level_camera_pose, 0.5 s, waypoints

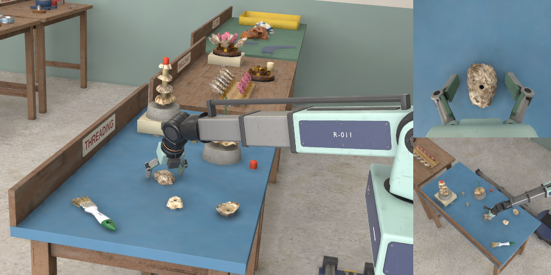R -86 717 1660, -19 85 50, 93 0 36, 91. Base. Camera 730, 2 33 94, 100 -7 0
R479679665481585550593500536091 B500500500

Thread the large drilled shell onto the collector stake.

R479679665482585550594500535051
